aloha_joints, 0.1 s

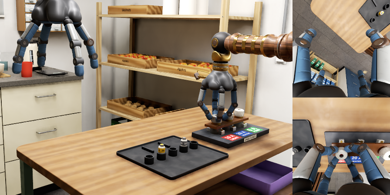R joints 17 16 -10 74 3 -89 124, 648 -338 942, 0 0 -100, -66 -75 0, 33, tips 0 -26 178, 27 -1 178, 2 26 178, -25 2 178. L joints 55 50 -80 94 50 -100 122, 684 306 1170, 0 0 -100, 0 -100 0, 195, tips 0 110 179, 110 0 179, 0 -110 179, -110 0 179. Torso joints 715. Base. Camera -168 723 1283, 74 -64 -21, -64 -76 3
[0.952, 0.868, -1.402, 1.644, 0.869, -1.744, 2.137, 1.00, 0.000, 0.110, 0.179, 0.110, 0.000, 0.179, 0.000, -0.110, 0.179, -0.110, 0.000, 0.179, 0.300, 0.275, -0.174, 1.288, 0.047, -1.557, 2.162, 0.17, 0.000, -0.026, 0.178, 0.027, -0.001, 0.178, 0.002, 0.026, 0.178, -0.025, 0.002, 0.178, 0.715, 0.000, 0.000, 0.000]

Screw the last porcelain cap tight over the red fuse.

[0.952, 0.868, -1.402, 1.643, 0.869, -1.744, 2.137, 1.00, 0.000, 0.110, 0.179, 0.110, 0.000, 0.179, 0.000, -0.110, 0.179, -0.110, 0.000, 0.179, 0.294, 0.278, -0.167, 1.286, 0.045, -1.560, 2.207, 0.09, 0.000, -0.015, 0.172, 0.010, 0.003, 0.170, -0.003, 0.009, 0.169, -0.008, -0.005, 0.169, 0.715, 0.000, 0.000, 0.000]
